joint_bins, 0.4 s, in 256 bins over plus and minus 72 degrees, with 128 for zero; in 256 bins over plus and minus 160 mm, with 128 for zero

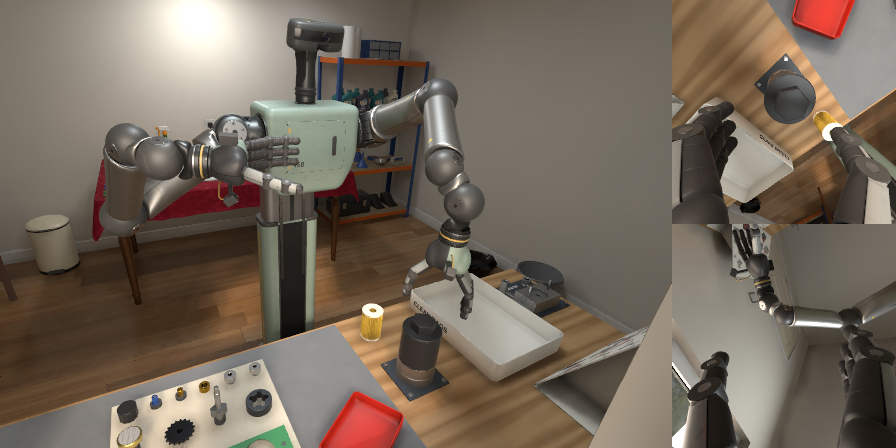R joints 27 57 14 116 -63 35 -3, 505 -223 513, 33 94 -7, -92 34 20, 126, tips 0 -75 145, 23 74 147, 0 74 147, -23 74 147. L joints 117 0 -142 66 -47 49 -154, 650 61 227, -5 -6 -100, -72 -69 8, 111, tips 0 65 145, 23 -64 146, 0 -64 146, -23 -64 146. Torso joints 770. Base. Camera 1136 -472 710, -80 44 -42, 46 88 5

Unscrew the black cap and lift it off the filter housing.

128 128 128 128 128 128 128 255 128 128 128 128 128 128 128 128 128 128 128 128 128 124 126 130 128 122 127 226 128 128 128 128 128 128 128 128 128 128 128 128 128 128 128 128
